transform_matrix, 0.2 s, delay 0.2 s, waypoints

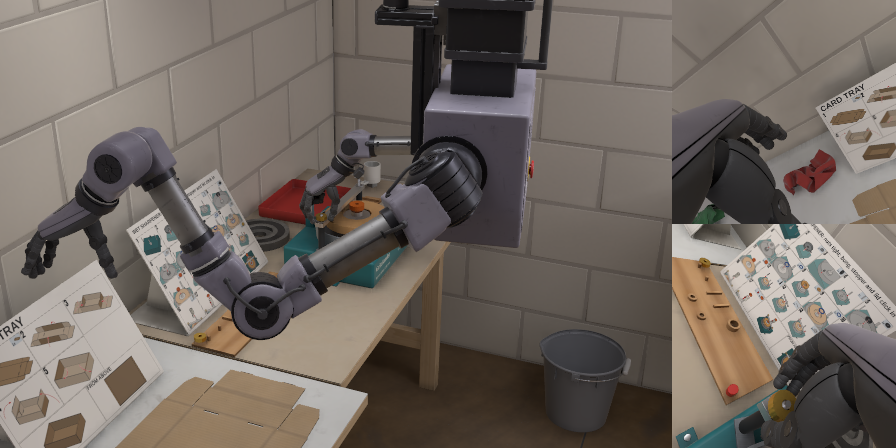R 449 -559 182, -1 -1 -100, 94 35 -1, 33, tips 15 23 124, 23 71 126, 5 71 125, -11 40 66, -27 38 59. L 593 424 527, 0 0 -100, -100 0 0, 96, tips 15 12 123, 26 -105 124, 5 -106 125, -16 -106 122, -40 -102 103. Base. Camera -112 1562 1202, 22 -88 -43, -97 -23 -1
right matrix: -0.346 0.938 -0.006 0.449 0.938 0.345 -0.012 -0.559 -0.009 -0.010 -1.000 0.182; gripper: 0.033; thumb: 0.015 0.023 0.124; index: 0.023 0.071 0.126; middle: 0.005 0.071 0.125; ring: -0.011 0.040 0.066; little: -0.027 0.038 0.059
left matrix: 0.000 -1.000 0.000 0.593 -1.000 0.000 0.000 0.424 0.000 0.000 -1.000 0.527; gripper: 0.096; thumb: 0.015 0.012 0.123; index: 0.026 -0.105 0.124; middle: 0.005 -0.106 0.125; ring: -0.016 -0.106 0.122; little: -0.040 -0.102 0.103
base: 0.000 0.000 0.000

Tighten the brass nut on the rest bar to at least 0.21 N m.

right matrix: -0.910 0.415 0.001 0.449 0.414 0.910 -0.004 -0.561 -0.003 -0.003 -1.000 0.183; gripper: 0.034; index: 0.022 0.071 0.126; ring: -0.012 0.041 0.066
left matrix: 0.000 -1.000 0.000 0.593 -1.000 0.000 0.000 0.425 0.000 0.000 -1.000 0.527
